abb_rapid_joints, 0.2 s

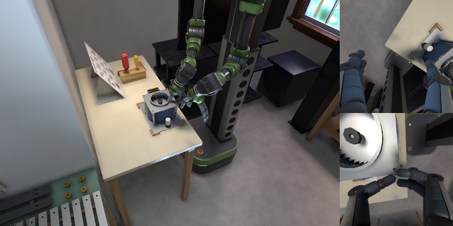R joints -55 15 75 -31 -73 -122, 403 152 944, -10 -7 -99, -100 0 10, 1, tips 0 -10 130, 12 9 131, -12 8 130. L joints 33 -6 114 42 -105 100, 402 343 1039, 0 -1 -100, 50 -86 1, 126, tips 0 75 146, 12 -74 146, -12 -74 147. Torso joints 823. Base. Camera 857 1047 1867, -29 -64 -71, -91 41 1
T_ROB_R: MoveAbsJ [-54.8,14.6,74.8,-30.9,-73.0,-121.8], vmax, fine, tool0;
T_ROB_R: g_MoveTo 1.4;
T_ROB_R: Set_thumb [0.0,-10.1,129.9];
T_ROB_R: Set_index [11.5,9.2,131.4];
T_ROB_R: Set_middle [-11.5,7.7,130.3];
T_ROB_L: MoveAbsJ [32.8,-5.7,114.0,42.1,-105.3,100.2], vmax, fine, tool0;
T_ROB_L: g_MoveTo 126.1;
T_ROB_L: Set_thumb [0.0,74.8,145.5];
T_ROB_L: Set_index [11.5,-74.3,146.3];
T_ROB_L: Set_middle [-11.5,-74.0,146.7];
Set_torso [822.5];
Set_base [0.0,0.0,0.0];

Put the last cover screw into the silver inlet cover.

T_ROB_R: MoveAbsJ [-54.9,13.2,75.9,-31.7,-70.8,-120.3], vmax, fine, tool0;
T_ROB_R: g_MoveTo 0.3;
T_ROB_R: Set_thumb [0.0,-8.8,129.2];
T_ROB_R: Set_index [11.5,6.9,130.0];
T_ROB_R: Set_middle [-11.5,8.3,130.6];
T_ROB_L: g_MoveTo 125.5;
T_ROB_L: Set_index [11.5,-74.3,146.4];
T_ROB_L: Set_middle [-11.5,-73.9,146.8];
Set_base [0.1,0.0,0.0];
